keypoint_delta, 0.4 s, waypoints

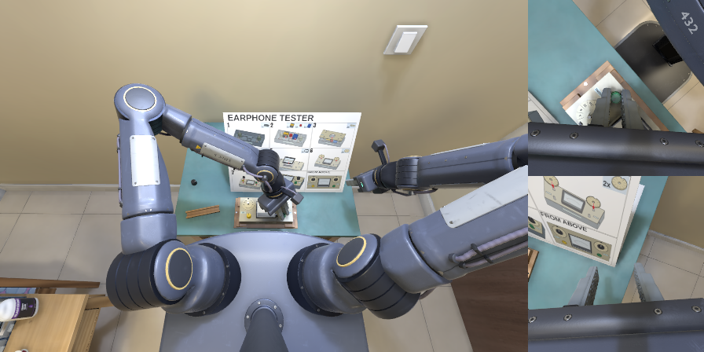R 304 660 323, -18 91 38, 91 0 41, 47. L 64 713 222, 26 92 -29, -73 -1 -69, 13. Base. Head 0 63. Camera 1563, 0 89 45, 100 0 0

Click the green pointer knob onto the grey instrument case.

R500500500 L500508500509500508490500490 B500500500
